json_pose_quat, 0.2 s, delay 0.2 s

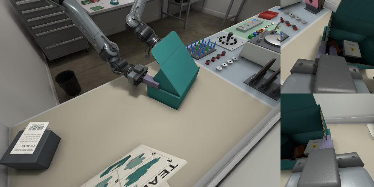R 325 -100 95, 92 38 -9, 39 -92 2, 2. L 239 88 97, 83 34 -44, 39 -92 3, 16. Camera 634 -366 496, -57 33 -75, 55 83 -5
{"right": {"position": [0.325, -0.100, 0.095], "rotation": [0.126, -0.724, -0.152, -0.661], "gripper": 0.002}, "left": {"position": [0.239, 0.088, 0.097], "rotation": [0.096, -0.829, -0.176, -0.522], "gripper": 0.016}}

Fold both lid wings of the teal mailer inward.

{"right": {"position": [0.324, -0.100, 0.093], "rotation": [0.125, -0.728, -0.154, -0.657], "gripper": 0.000}, "left": {"position": [0.208, 0.080, 0.110], "rotation": [0.096, -0.832, -0.174, -0.518]}}
